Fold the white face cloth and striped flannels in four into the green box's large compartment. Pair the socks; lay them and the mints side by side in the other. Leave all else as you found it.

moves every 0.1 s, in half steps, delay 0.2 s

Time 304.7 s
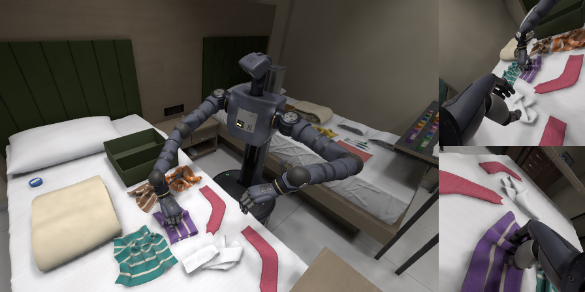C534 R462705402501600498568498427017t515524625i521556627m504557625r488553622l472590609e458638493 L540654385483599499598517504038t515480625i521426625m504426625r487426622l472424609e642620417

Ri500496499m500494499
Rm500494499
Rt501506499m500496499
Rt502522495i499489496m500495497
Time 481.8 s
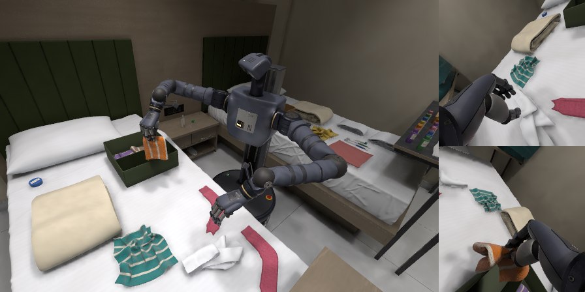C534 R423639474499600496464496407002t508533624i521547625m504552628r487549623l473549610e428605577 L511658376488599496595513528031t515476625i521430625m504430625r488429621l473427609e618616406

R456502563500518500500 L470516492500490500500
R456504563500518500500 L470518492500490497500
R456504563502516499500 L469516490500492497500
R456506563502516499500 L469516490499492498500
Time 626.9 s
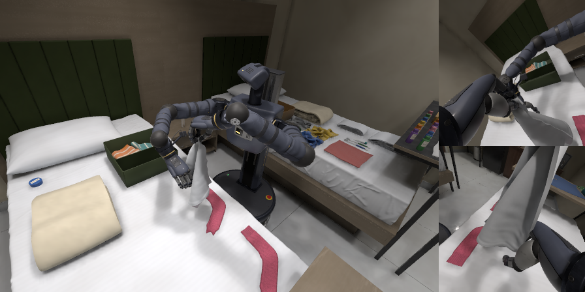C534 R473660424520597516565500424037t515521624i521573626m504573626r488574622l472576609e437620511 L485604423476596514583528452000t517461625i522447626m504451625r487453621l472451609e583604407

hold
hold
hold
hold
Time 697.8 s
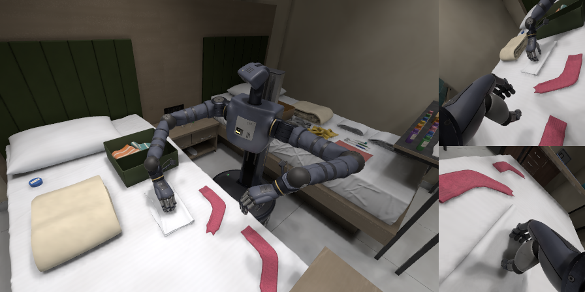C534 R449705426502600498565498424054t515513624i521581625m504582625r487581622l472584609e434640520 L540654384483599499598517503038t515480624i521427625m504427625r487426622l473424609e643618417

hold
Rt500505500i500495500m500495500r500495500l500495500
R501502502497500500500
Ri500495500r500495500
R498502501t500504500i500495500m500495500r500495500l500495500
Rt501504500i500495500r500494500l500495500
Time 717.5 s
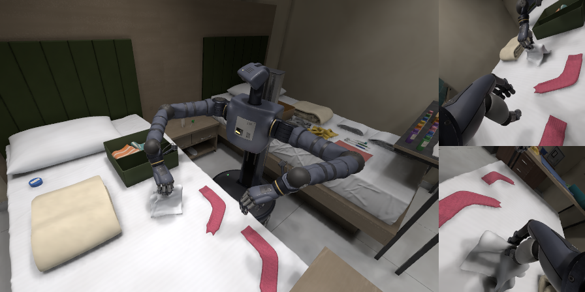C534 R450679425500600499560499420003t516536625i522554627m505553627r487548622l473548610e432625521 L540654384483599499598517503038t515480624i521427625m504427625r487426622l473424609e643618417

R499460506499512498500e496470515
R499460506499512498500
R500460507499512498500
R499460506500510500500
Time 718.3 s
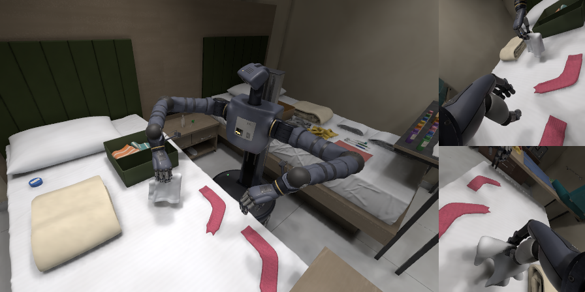C534 R450662427501600497546496411003t515536625i522554627m505554627r487548622l473548610e430615527 L540654384483599499598517503038t515480624i521427625m504427625r487426622l473424609e643618417

hold
R500500500
hold
hold
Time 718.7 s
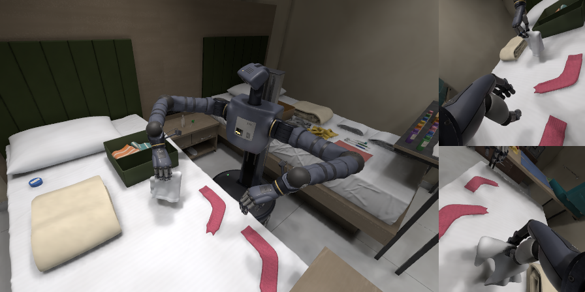C534 R450660427501600496544496410003t515536625i522554627m505554627r487548622l473548610e430614528 L540654384483599499598517503038t515480624i521427625m504427625r487426622l473424609e643618417

hold
hold
hold
hold
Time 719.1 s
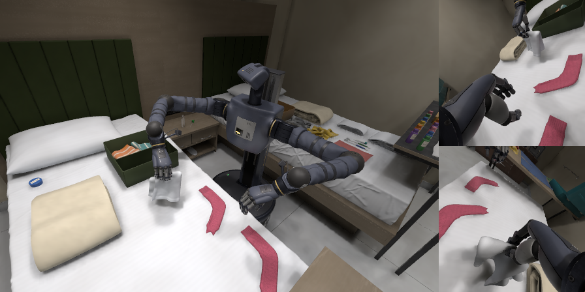C534 R450660427501600497544496410003t515536625i522554627m505554627r487548622l473548610e430614528 L540654384483599499598517503038t515480624i521427625m504427625r487426622l473424609e643618417

hold
hold
hold
hold
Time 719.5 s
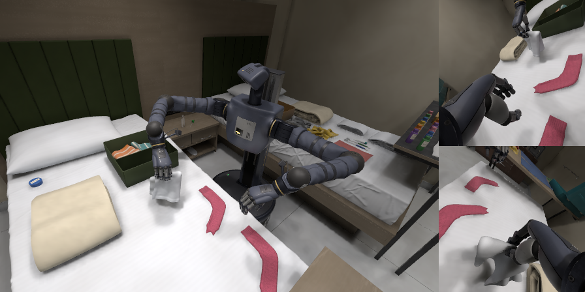C534 R450660427501600497544496410003t515536625i522554627m505554627r487548622l473548610e430614528 L540654384483599499598517503038t515480624i521427625m504427625r487426622l473424609e643618417

hold
hold
hold
hold
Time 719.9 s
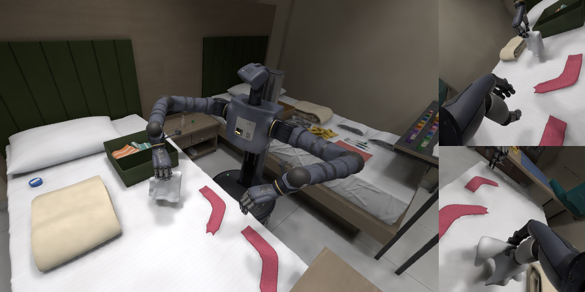C534 R450660427501600497544496410003t515536625i522554627m505554627r487548622l473548610e430614528 L540654384483599499598517503038t515480624i521427625m504427625r487426622l473424609e643618417

hold
hold
hold
hold
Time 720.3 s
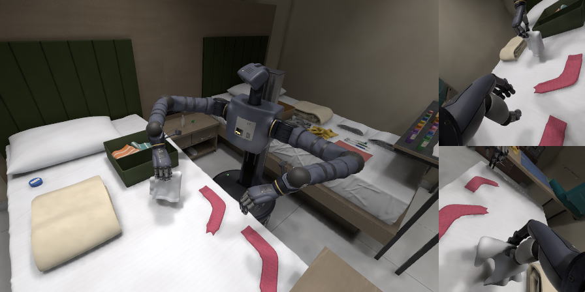C534 R450660427501600497544496410003t515536625i522554627m505554627r487548622l473548610e430614528 L540654384483599499598517503038t515480624i521427625m504427625r487426622l473424609e643618417

hold
hold
R493482515500510500500
R487462526500522500500
R484454533499526498500
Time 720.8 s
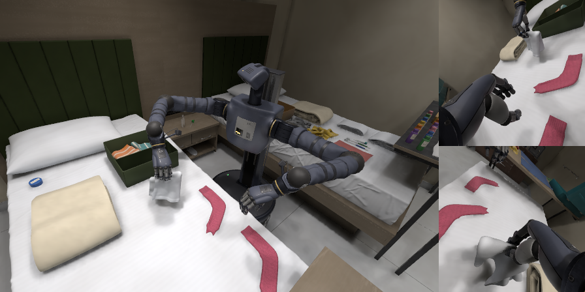C534 R450660427501600497544496410003t515536625i522554627m505554627r487548622l473548610e430614528 L540654384483599499598517503038t515480624i521427625m504427625r487426622l473424609e643618417

R485456535499524498500e496468542
R484458533500524500500e498466543
R485456530498524501500e500468539
R486456532500524500500
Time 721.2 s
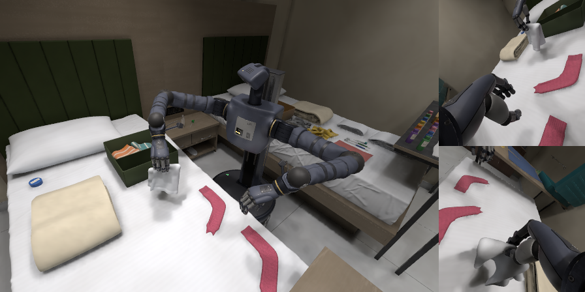C534 R447652434502600496528495404002t515536625i522553627m505554627r487548622l473548610e429608537 L540654385483599499598517503038t515480624i521427625m504427625r487426622l473424609e643618417

R484458536500524500500
R478470545500522500500
R474482553500520500500
R471490560502520499500
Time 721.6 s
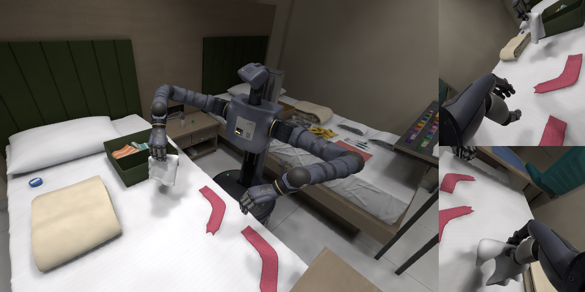C534 R444642441500600495510495401002t514536625i522553626m505554627r487548623l473548610e429602546 L540654384483599499598517503038t515480624i521427625m504427625r487426622l473424609e643618417

R471490562502520499500
R469488561503518500500e503502559
R471486560501518502500e506500557
R471488560500520500500
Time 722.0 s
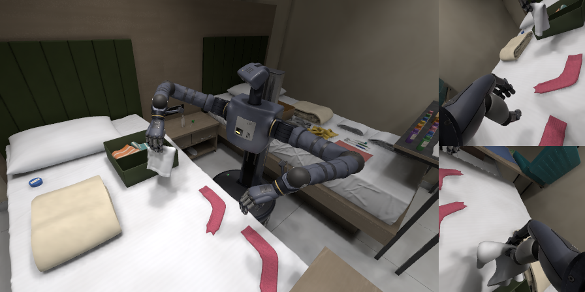C534 R437639454500600495495495400002t514536624i522553626m505554627r487548623l473548610e428603559 L540654384483599499598517503038t515480624i521427625m504427625r487426622l473424609e643618417

R471490560502520499500
R469488561503520500500
R471486560503520500500
R471488560502520499500
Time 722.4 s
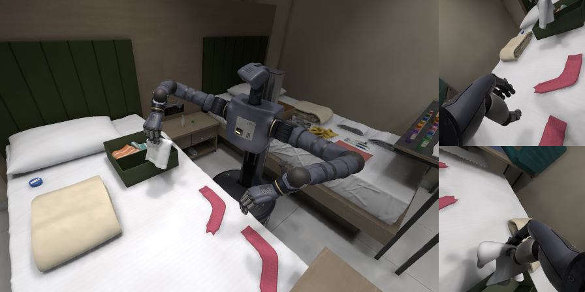C534 R432637465499600495482495402002t513537624i522553626m505554627r487549623l473548610e429605571 L540654384483599499598517503038t515480624i521427625m504427625r487426622l473424609e643618417

R471488560500518500500
R469488561502520499500
R471488560503520500500t508542477
R472494557501518502500
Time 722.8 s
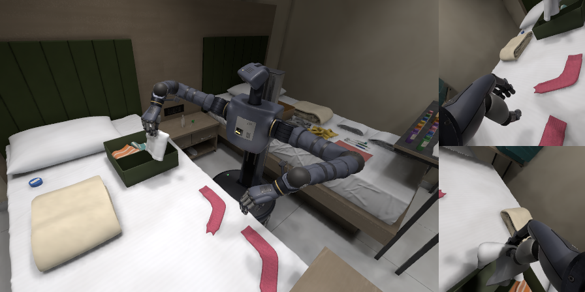C534 R424634480499600496466496406002t513537624i522553626m505554627r487549623l473548610e431609582 L540654384483599499598517503038t515480624i521427625m504427625r487426622l473424609e643618417

R472500557502514499500
R469502556502514499500
R470502555502514499500
R472502554500514500500
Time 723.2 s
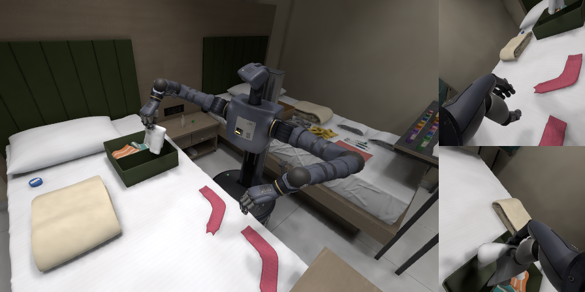C534 R418633493498600497454496411002t512537624i522553626m505555627r487549623l473548610e434615591 L540654384483599499598517503038t515480624i521427625m504427625r487426622l473424609e643618417

R470502555501514502500
R469504556503514500500
R470502555502514499500
R470502555502516499500
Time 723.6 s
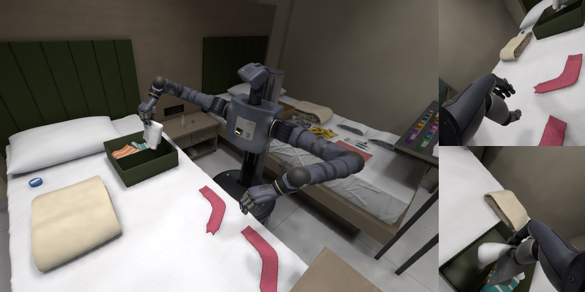C534 R411634505498600497445496417002t512537624i522552626m505555627r487549623l473548610e438621598 L540654384483599499598517503038t515480624i521427625m504427625r487426622l473424609e643618417

R470502555500516500500
R469502554500514500500
R470504555502514499500e514524517
R470502555502514499500e514528512
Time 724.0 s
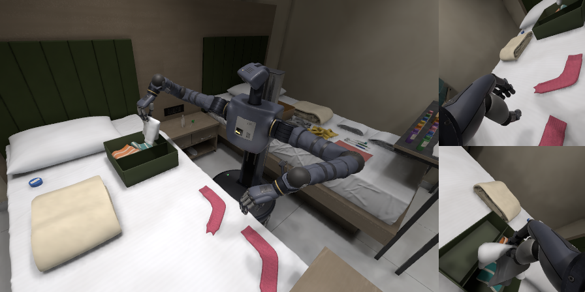C534 R405634517498600497436497423002t512537624i522552626m505555627r487549623l473548610e441626604 L540654384483599499598517503038t515480624i521427625m504427625r487426622l473424609e643618417

R470502555503514500500
R470502555501514502500
R473506551502514499500
R483518532502510499500
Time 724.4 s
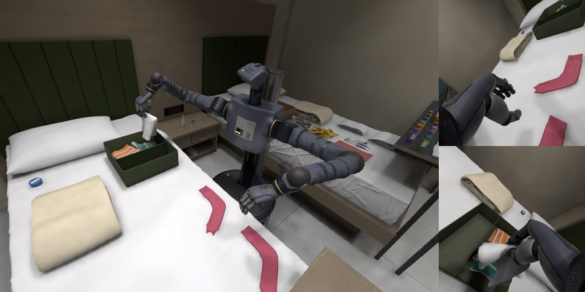C534 R399635528499600498429498430002t511537624i522552626m505555627r487549623l473548610e444631607 L540654384483599499598517503038t515480624i521427625m504427625r487426622l473424609e643618417

R496532512
R504538502
R503540500
R503540500
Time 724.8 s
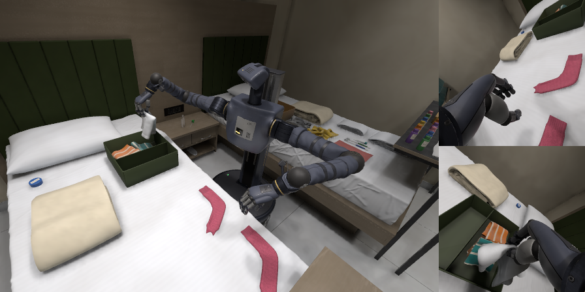C534 R395639536499600499424498436002t511537624i522552626m505555627r487549623l473548610e447635610 L540654385483599499598517503038t515480624i521427625m504427625r487426622l473424609e643618417

R501540502
R502540503
R504536502e513520508
R503522500
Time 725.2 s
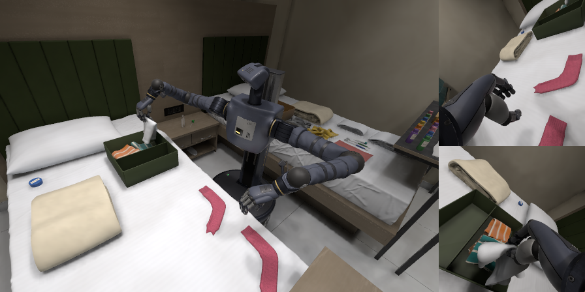C534 R395647537499600499424498436002t511537624i522552626m505555627r487549623l473548610e451638613 L540654384483599499598517503038t515480624i521427625m504427625r487426622l473424609e643618417

hold
R500500500
hold
hold
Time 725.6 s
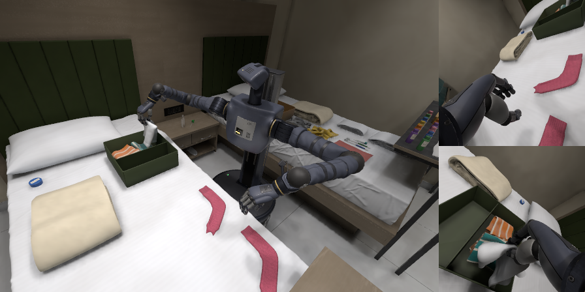C534 R395653537499600499424498436002t511537624i522552626m505555627r487549623l473548610e453641614 L540654385483599499598517503038t515480624i521427625m504427625r487426622l473424609e643618417

hold
hold
hold
hold
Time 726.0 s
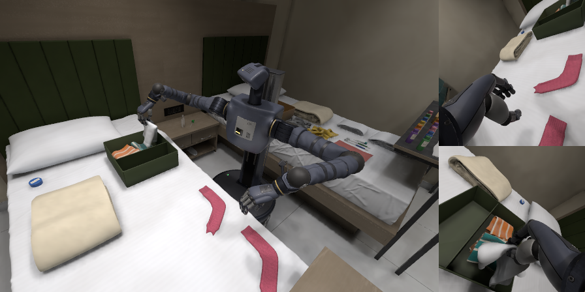C534 R395653537499600499424498436002t511537624i522552626m505555627r487549623l473548610e452641614 L540654385483599499598517503038t515480624i521427625m504427625r487426622l473424609e643618417

hold
hold
hold
hold
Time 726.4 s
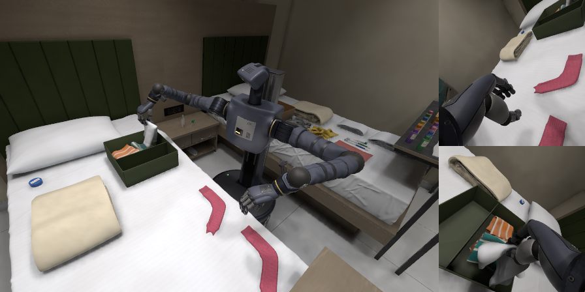C534 R395653537499600499424498436002t511537624i522552626m505555627r487549623l473548610e452641614 L540654385483599499598517503038t515480624i521427625m504427625r487426622l473424609e643618417

hold
R501510502
R504520502
R504526502
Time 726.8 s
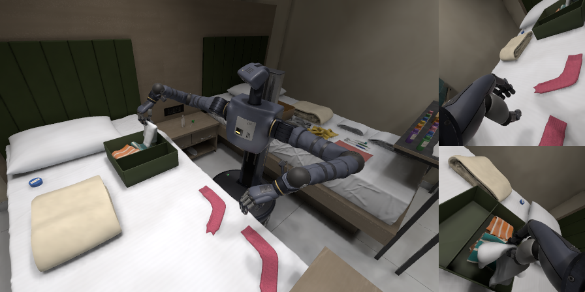C534 R395653537499600499424498436002t511537624i522552626m505555627r487549623l473548610e452641614 L540654385483599499598517503038t515480624i521427625m504427625r487426622l473424609e643618417

R502526503
R502526503
R501524502
R494520495498500501500
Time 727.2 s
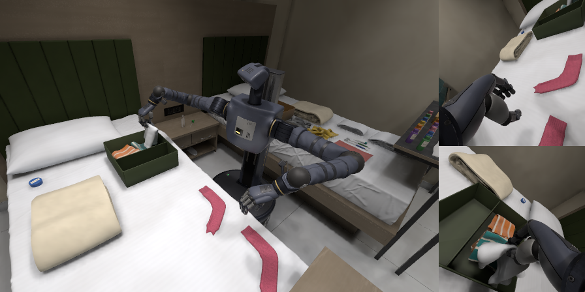C534 R396658538499600499424498436002t511537624i522552626m505555627r487549623l473548610e455642615 L540654385483599499598517503038t515480624i521427625m504427625r487426622l473424609e643618417

R485514486497500502500
R480512482
R480512482500500503500
R481512484498500504500
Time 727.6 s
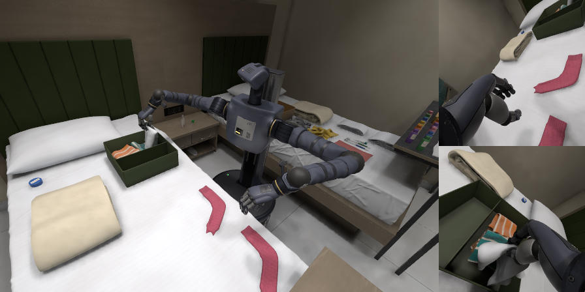C534 R395662536498600498424497435002t511537624i522552626m505555627r487549623l473548610e455642616 L540654385483599499598517503038t515480624i521427625m504427625r487426622l473424609e643618417

R480512485e489496491
R477508482e484492487
R474504477497500502500
R471504476
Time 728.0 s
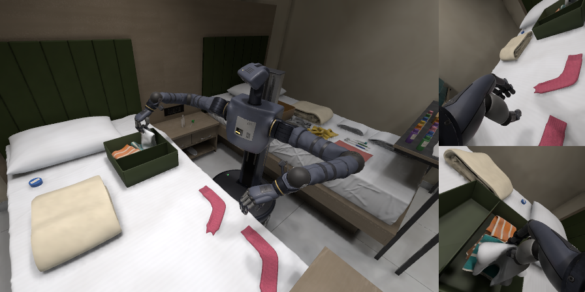C534 R391665533496600497424495435002t511537624i522552626m505555627r487549623l473548610e453640614 L540654384483599499598517503038t515480624i521427625m504427625r487426622l473424609e643618417

R472504478500502503500
R474502477500502503500
R474504477497500502500
R474502477
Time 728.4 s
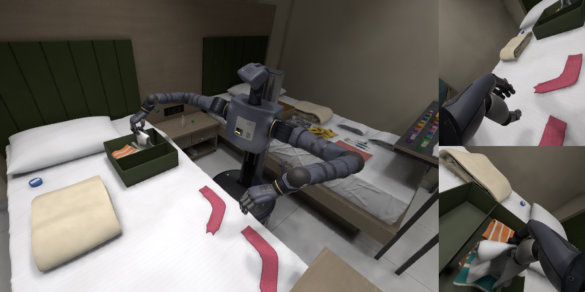C534 R384666528495600496424493436002t511537624i522552626m505555627r487549623l473548610e448636611 L540654385483599499598517503038t515480624i521427625m504427625r487426622l473424609e643618417

R474502477500500503500
R474504477500500503500
R472504478
R472502478497500502500
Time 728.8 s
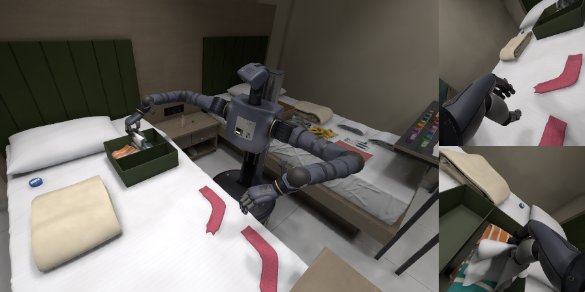C534 R378667522494600495424492436002t511537624i522552626m505555627r487549623l473548610e444631607 L540654385483599499598517503038t515480624i521427625m504427625r487426622l473424609e643618417

R474502477
R479508481498502504500
R482512485498502504500
R485514489498500504500
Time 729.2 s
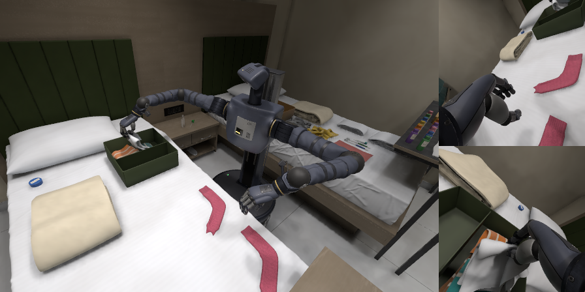C534 R372668517493600493424490436002t511537624i522552626m505555627r487549623l473548610e440627602 L540654385483599499598517503038t515480624i521427625m504427625r487426622l473424609e643618417

R486514488498500504500
R486512488497500502500
R485512489497500502500
R485514489498500504500
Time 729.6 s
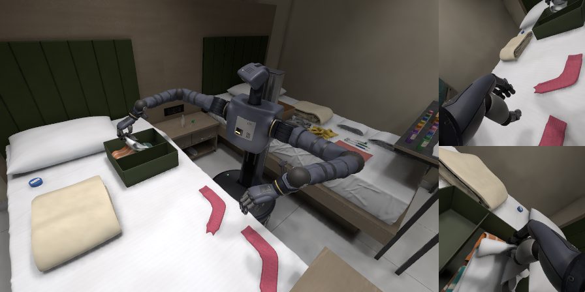C534 R369670515490599492424488436002t511537624i522552626m505555627r487549623l473548610e438625599 L540654385483599499598517503038t515480624i521427625m504427625r487426622l473424609e643618417

R486514488498500504500
R489514491497500502500
R491514491497500502500
R493516493498500504500
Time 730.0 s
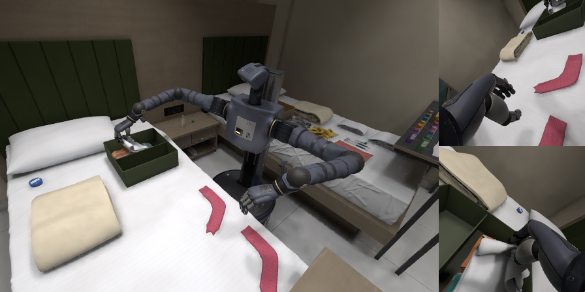C534 R365674512488599490425485436002t511537624i522552626m505555627r487550623l473548610e437624596 L540654385483599499598517503038t515480624i521427625m504427625r487426622l473424609e643618417

R494516495498500504500
R494516495497500502500
R493516493497500502500
R491516494498502504500
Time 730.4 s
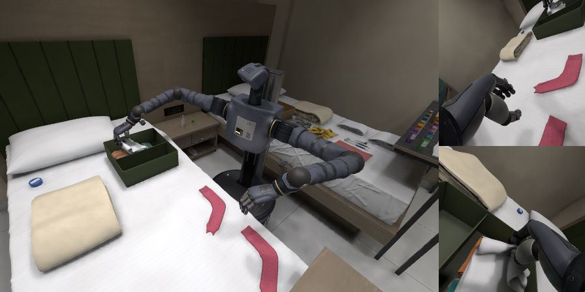C534 R363677510486598489425482436002t511537624i522552626m505555627r487550623l473548610e436623595 L540654384483599499598517503038t515480624i521427625m504427625r487426622l473424609e643618417

R492514496498500504500
R496508498
R499502498498500501500
hold
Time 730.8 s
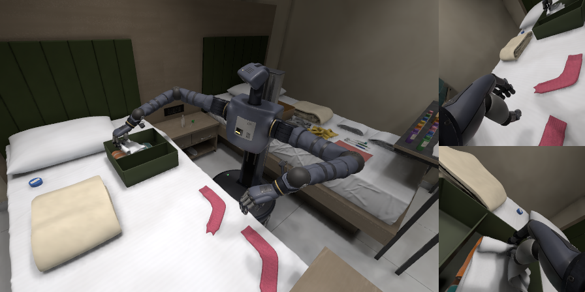C534 R362680509484598487425480437002t511537624i522552626m505555627r487550623l473548610e435623593 L540654384483599499598517503038t515480624i521427625m504427625r487426622l473424609e643618417

hold
hold
R500498500500492503500
R499498498500484507500
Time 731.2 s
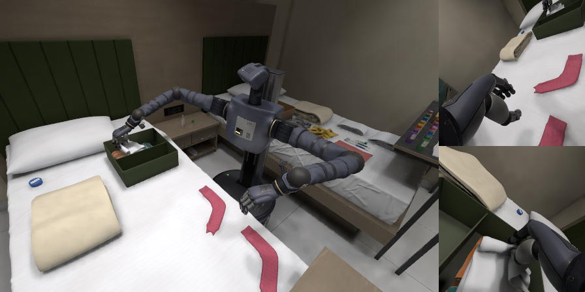C534 R361681508484598486425479437002t511537624i522552626m505555627r487550623l473548610e435623593 L540654384483599499598517503038t515480624i521427625m504427625r487426622l473424609e643618417

R498498497500482510500
R498498497500482510500
R498498497500482510500
R498496497499482508500
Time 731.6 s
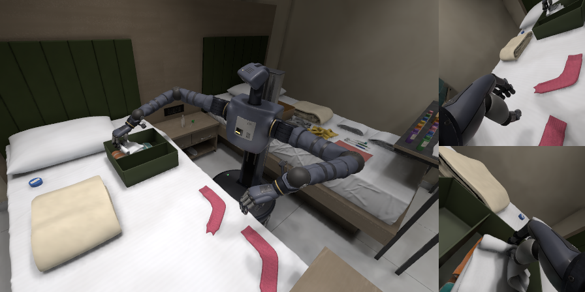C534 R361681508480597485434475429002t512537624i522553626m505556627r487550623l473548610e435623594 L540654385483599499598517503038t515480624i521427625m504427625r487426622l473424609e643618417

R498496497499480508500
R498498497501482509500
R499498498499490506500
R502500499500496503500
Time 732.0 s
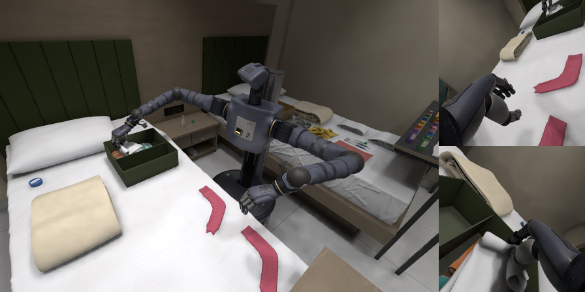C534 R360680507476595481446471421002t512538624i522553626m505556628r487549623l473548610e435624594 L540654385483599499598517503038t515480624i521427625m504427625r487426622l473424609e643618417

hold
R500500500
hold
Rt508540478l499501500
R499498498497498500500t506529487i498484493m500491494r500504499l499505500
R496498498494498502500t504505497i499502498m499505498r500510500l496516501
